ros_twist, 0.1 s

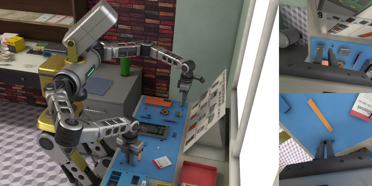R 378 -237 15, 0 0 -100, 95 -31 0, 9. L 551 271 55, 0 0 -100, -8 -100 0, 17. Base. Camera 658 -1200 994, -21 82 -53, 97 26 2

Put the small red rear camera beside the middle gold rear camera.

right_twist: {linear: {x: 0.000, y: 0.000, z: 0.021}, angular: {x: 0.00, y: 0.00, z: 0.00}}
right_gripper: {position: 0.009}
left_twist: {linear: {x: 0.000, y: 0.000, z: 0.000}, angular: {x: 0.00, y: 0.00, z: 0.00}}
left_gripper: {position: 0.017}
cmd_vel: {linear: {x: 0.000, y: 0.000}, angular: {z: 0.00}}
